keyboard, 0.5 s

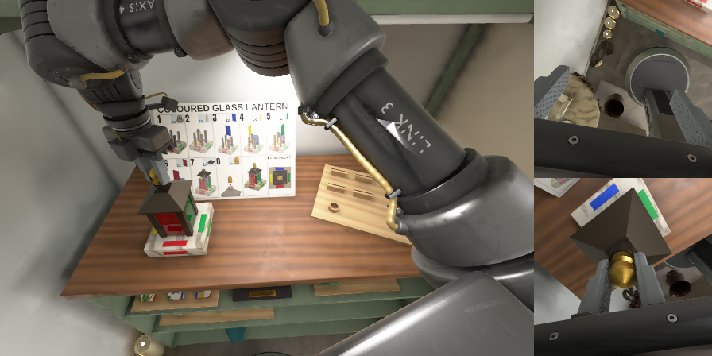R -239 320 340, 0 100 -1, 94 0 -33, 25. L -343 133 49, -12 98 12, 97 9 24, 110. Base. Head -21 44. Camera 540, 0 69 72, 100 0 0

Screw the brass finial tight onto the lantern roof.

R> a1 i1 e55 x3
